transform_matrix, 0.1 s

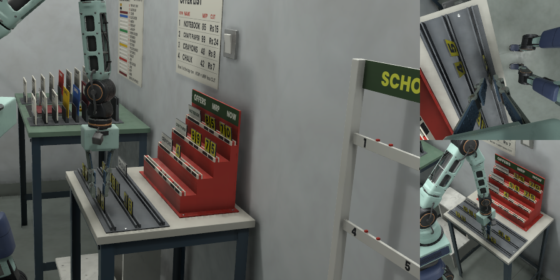R 355 21 40, -1 -1 -100, -96 -29 1, 21. Base. Camera 509 -1495 572, 10 97 -24, 99 -9 5
matrix: 0.293 -0.956 -0.005 0.355 -0.956 -0.293 -0.008 0.021 0.006 0.007 -1.000 0.040; gripper: 0.021
base: 0.000 0.000 0.000

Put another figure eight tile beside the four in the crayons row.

matrix: 0.291 -0.957 -0.007 0.355 -0.957 -0.291 -0.008 0.021 0.005 0.009 -1.000 0.040; gripper: 0.000
